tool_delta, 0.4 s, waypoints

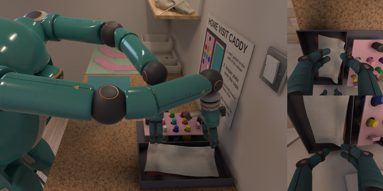R 245 525 587, 21 98 5, -1 -5 100, 28, tips 0 -23 146, 12 22 147, -12 22 146. L 55 521 595, 6 100 0, -1 0 100, 24, tips 0 21 145, 12 -20 147, -12 -20 147. Base. Camera 1411, 1 52 85, 100 -3 0

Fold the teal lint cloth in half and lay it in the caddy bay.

R499499480500500500499t500500500i500501499m500500500 L502496486500500500501t500500500i500500500m500500500
